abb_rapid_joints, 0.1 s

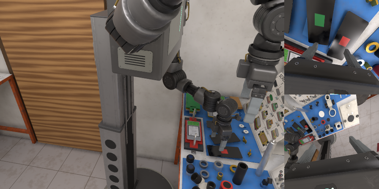R joints 133 34 -123 138 -60 18 -171, 380 -240 481, 0 0 -100, 0 -100 0, 110. L joints 2 -1 -29 89 3 -91 52, 379 89 41, 0 0 -100, 43 -90 0, 86. Torso joints 929. Base. Camera 267 -738 775, -28 80 -53, 94 34 1
T_ROB_R: MoveAbsJ [133.2,34.4,-123.2,138.4,-60.1,18.5,-171.4], vmax, fine, tool0;
T_ROB_R: g_MoveTo 110.0;
T_ROB_L: MoveAbsJ [1.7,-1.0,-29.4,89.3,2.5,-91.4,52.2], vmax, fine, tool0;
T_ROB_L: g_MoveTo 85.6;
Set_torso [929.0];
Set_base [0.0,0.0,0.0];

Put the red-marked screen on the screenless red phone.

T_ROB_R: MoveAbsJ [133.2,34.3,-123.2,138.5,-60.1,18.5,-171.3], vmax, fine, tool0;
T_ROB_L: MoveAbsJ [5.9,-3.2,-27.5,82.7,-4.7,-89.5,41.8], vmax, fine, tool0;
Set_base [0.2,0.0,0.0];
